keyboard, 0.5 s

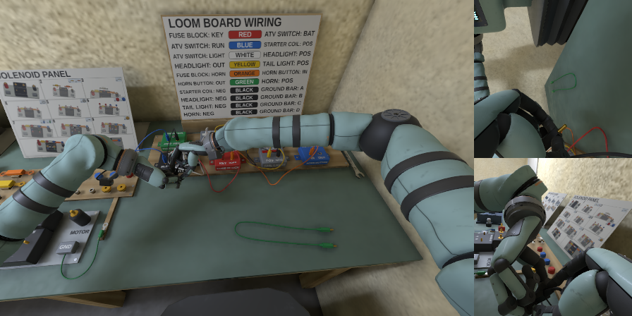R -156 409 313, -46 77 -43, -81 -17 56, 12, tips 13 22 104, 13 56 105, 5 36 63. L -160 429 308, 49 70 51, -77 7 64, 0, tips 15 -29 90, 16 -47 91, 5 -38 53. Base. Head -5 43. Camera 544, 1 75 67, 100 -1 0

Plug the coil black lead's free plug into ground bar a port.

R> a4 s1 x10 thumb 0 5 0 index 0 -8 0 middle 0 0 -1 L> x1
